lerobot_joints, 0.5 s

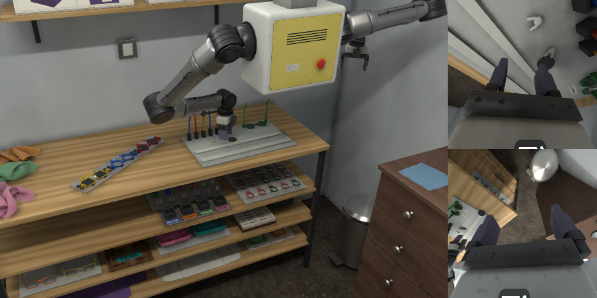R joints 53 111 -79 130 85 -64 56, 241 -520 306, 0 0 -100, -57 -82 0, 94. L joints 32 37 -83 118 36 -86 125, 285 117 67, 0 0 -100, 70 -71 0, 51. Torso joints 498. Base. Camera -1198 810 959, 78 -36 -51, -42 -91 0
{"right_j1.pos": 52.9, "right_j2.pos": 111.3, "right_j3.pos": -78.6, "right_j4.pos": 129.5, "right_j5.pos": 84.9, "right_j6.pos": -63.8, "right_j7.pos": 55.6, "right_grip.pos": 100, "left_j1.pos": 31.8, "left_j2.pos": 36.5, "left_j3.pos": -82.9, "left_j4.pos": 117.9, "left_j5.pos": 35.8, "left_j6.pos": -86.1, "left_j7.pos": 124.7, "left_grip.pos": 54, "t1.pos": 497.9, "forward.pos": 0.0, "left.pos": 0.0, "turn_left.pos": 0.0}

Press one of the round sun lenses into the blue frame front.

{"right_j1.pos": 52.9, "right_j2.pos": 111.3, "right_j3.pos": -78.7, "right_j4.pos": 129.5, "right_j5.pos": 84.9, "right_j6.pos": -63.7, "right_j7.pos": 55.5, "right_grip.pos": 100, "left_j1.pos": 33.9, "left_j2.pos": 28.3, "left_j3.pos": -81.7, "left_j4.pos": 107.8, "left_j5.pos": 37.5, "left_j6.pos": -86.0, "left_j7.pos": 122.7, "left_grip.pos": 54, "t1.pos": 498.1, "forward.pos": 0.1, "left.pos": 0.1, "turn_left.pos": 0.0}
